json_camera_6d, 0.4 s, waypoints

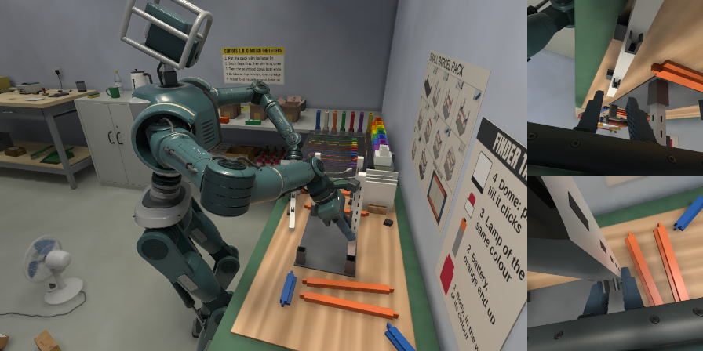R 234 155 794, 56 80 21, -29 43 -85, 18. L 112 60 1128, -6 95 -31, 99 3 -11, 33. Base. Camera 645, -3 -89 -45
{"right": {"position": [0.234, 0.155, 0.794], "rotation": [0.771, -0.419, -0.480, -0.295, 0.433, -0.852], "gripper": 0.018}, "left": {"position": [0.112, 0.060, 1.128], "rotation": [0.097, 0.318, 0.943, 0.993, 0.030, -0.112], "gripper": 0.033}, "base": [0.000, 0.000, 0.000]}

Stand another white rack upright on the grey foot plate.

{"right": {"position": [0.234, 0.161, 0.797], "rotation": [0.769, -0.424, -0.477, -0.293, 0.429, -0.854], "gripper": 0.000}, "left": {"position": [0.112, 0.061, 1.128], "rotation": [0.097, 0.318, 0.943, 0.993, 0.030, -0.112], "gripper": 0.033}, "base": [0.000, 0.000, 0.000]}
